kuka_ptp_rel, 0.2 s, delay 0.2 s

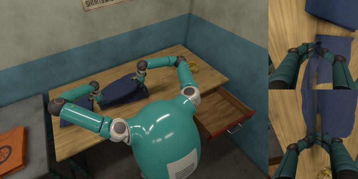R joints 99 52 -58 118 85 -98 86, 443 -79 991, 20 3 -98, 98 -1 20, 0, tips 0 -5 146, 12 12 147, -12 11 146. L joints 128 78 -117 116 -82 61 57, 471 258 927, 13 0 -99, 99 0 13, 2, tips 0 18 145, 12 -2 146, -12 -1 145. Torso joints 440. Base. Camera -338 269 1871, 63 -24 -73, -43 -90 -8

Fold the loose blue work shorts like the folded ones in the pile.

R: PTP_REL {A1 0.40, A2 -0.36, A3 -0.17, A4 -4.51, A5 -2.44, A6 1.10, A7 -4.31}
R: GRIP(0.1)
L: PTP_REL {A1 -0.66, A2 -1.54, A3 0.91, A4 -3.30, A5 0.16, A6 -0.14, A7 -1.37}
L: GRIP(0.0)
